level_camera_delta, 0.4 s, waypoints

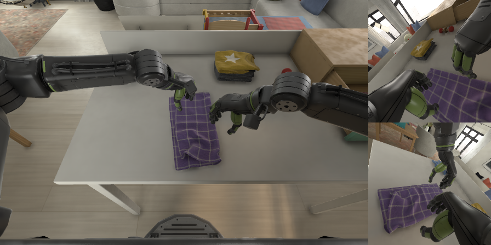R 119 442 310, -5 100 -4, -72 -1 70, 45, tips 15 17 124, 21 77 125, 4 77 125, -12 78 121, -27 79 109. L 3 438 404, 6 100 -2, -57 1 -82, 45, tips 15 -17 124, 21 -77 125, 4 -77 125, -13 -77 121, -27 -79 109. Base. Head 0 54. Camera 1376, 0 81 59, 100 0 0

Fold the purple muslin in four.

R470535561497539505500t500499500i500500499m500500500r500500500 L487539460498470494501t500500500i500501500m500500500r500500500l500500500 B500500500
